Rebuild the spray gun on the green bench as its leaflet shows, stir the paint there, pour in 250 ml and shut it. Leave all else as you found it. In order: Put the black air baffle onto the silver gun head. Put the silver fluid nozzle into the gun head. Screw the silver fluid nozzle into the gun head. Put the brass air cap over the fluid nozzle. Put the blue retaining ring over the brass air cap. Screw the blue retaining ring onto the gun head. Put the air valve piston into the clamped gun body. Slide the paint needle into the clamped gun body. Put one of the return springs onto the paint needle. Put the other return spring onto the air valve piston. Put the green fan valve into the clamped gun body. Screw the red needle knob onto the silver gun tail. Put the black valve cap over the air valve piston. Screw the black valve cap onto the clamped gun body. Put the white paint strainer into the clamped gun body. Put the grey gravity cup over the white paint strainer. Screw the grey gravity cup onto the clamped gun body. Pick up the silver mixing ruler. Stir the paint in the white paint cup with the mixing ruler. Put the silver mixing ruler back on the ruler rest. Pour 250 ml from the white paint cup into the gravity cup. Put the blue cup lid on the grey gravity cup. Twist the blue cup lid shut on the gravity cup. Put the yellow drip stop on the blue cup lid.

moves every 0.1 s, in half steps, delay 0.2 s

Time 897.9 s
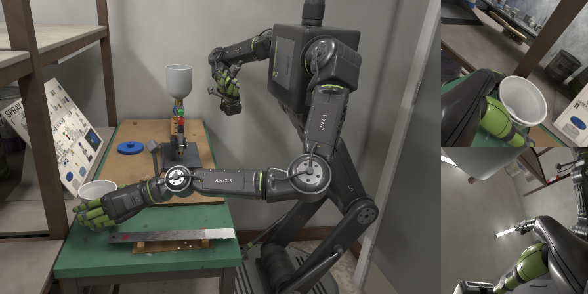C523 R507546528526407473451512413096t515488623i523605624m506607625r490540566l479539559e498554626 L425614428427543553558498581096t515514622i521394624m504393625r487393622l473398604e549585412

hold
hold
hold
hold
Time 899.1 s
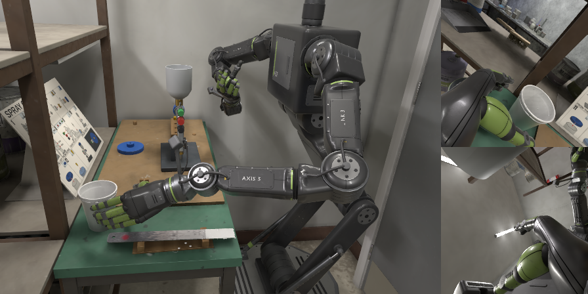C523 R507546528526407473451512413096t515488623i523605624m506607625r490540566l479539559e498554626 L442605421428539557560494580096t515513623i521394624m504393625r487393622l472396602e563577402

L573476596538518505500
L568476601538516503500
L568476601539516502500
L568476601540516500500
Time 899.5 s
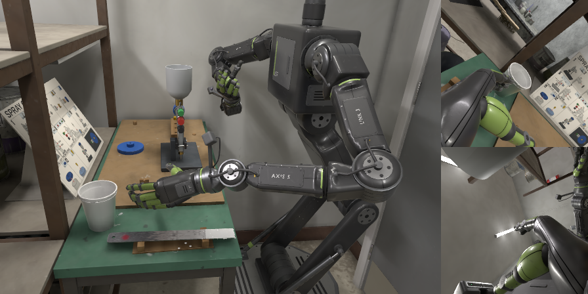C523 R507546528526407473451512414096t515488623i523605624m506607625r490540566l479539559e498554626 L459599438435519574570478567096t515513623i521394624m504393625r487393622l472396602e578575400

L571474600539514497500e541508516
L574474599540514495500e542508519
L576476595542514492500
L575478588540512491500
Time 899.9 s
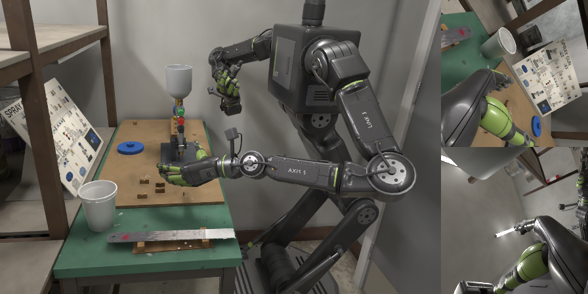C523 R507546528526407473451512413096t515488623i523605624m506607625r490540566l479539559e498554626 L474593460443497582576459551096t515513623i521394624m504393625r487393622l472396602e588578405

L567482573534510490500
L555486556529508492500
L540492537523506494500
L527496522517506493500
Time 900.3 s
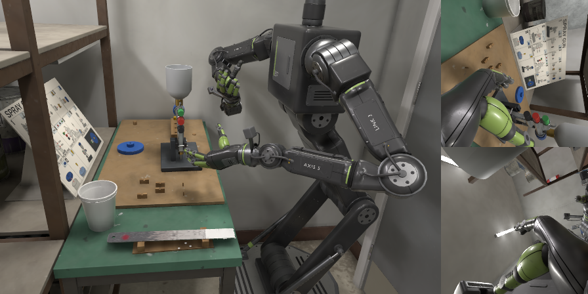C523 R507546529526407473451512413096t515488623i523605624m506607625r490540566l479539559e498554626 L489588477449477583575442531096t515513623i521394624m504393625r487393622l472396602e598581411

L514498512509504495500
hold
hold
hold
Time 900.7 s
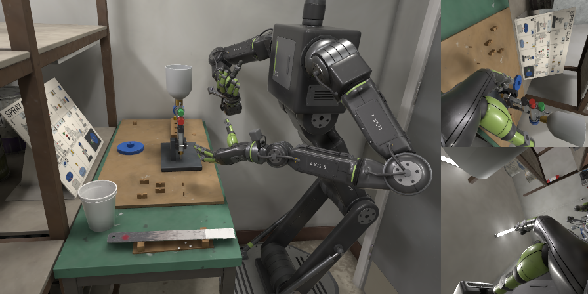C523 R507546529526407473451512413096t515488623i523605624m506607625r490540566l479539559e498554626 L494587482450470581574436522096t515513623i521394624m504393625r487393622l472396602e602580412

hold
hold
L500500500
hold
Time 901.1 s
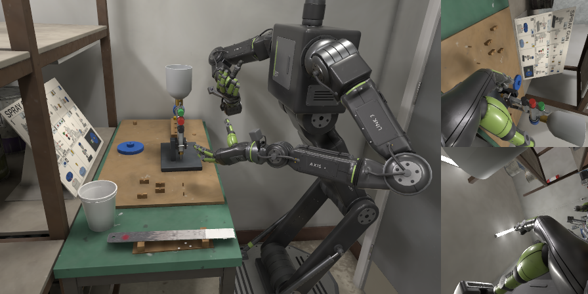C523 R507546529526407473451512413096t515488623i523605624m506607625r490540566l479539559e498554626 L494587482450471582574436522096t515513623i521394624m504393625r487393622l472396602e602580412

hold
hold
hold
hold
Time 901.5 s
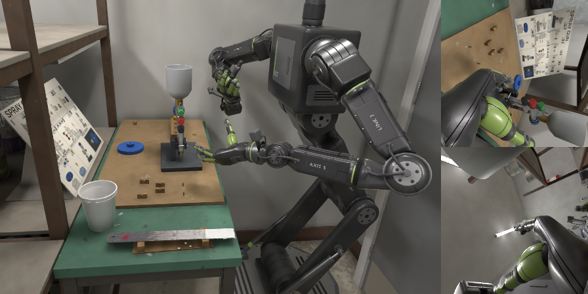C523 R507546529526407473451512413096t515488623i523605624m506607625r490540566l479539559e498554626 L494587482450471582574436522096t515513623i521394624m504393625r487393622l472396602e602580412

hold
hold
hold
hold
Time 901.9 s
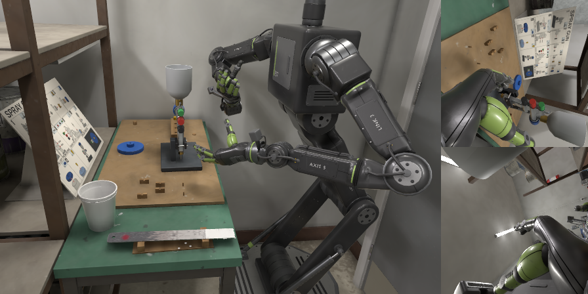C523 R507546529526407473451512413096t515488623i523605624m506607625r490540566l479539559e498554626 L494587482450471582574436522096t515513623i521394624m504393625r487393622l472396602e602580412

hold
hold
hold
hold
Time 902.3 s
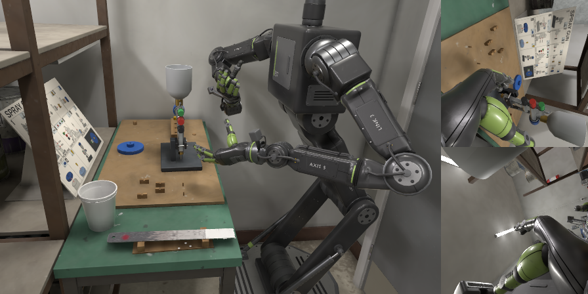C523 R507546529526407473451512413096t515488623i523605624m506607625r490540566l479539559e498554626 L494587482450471582574436522096t515513623i521394624m504393625r487393622l472396602e602580412

hold
hold
hold
hold
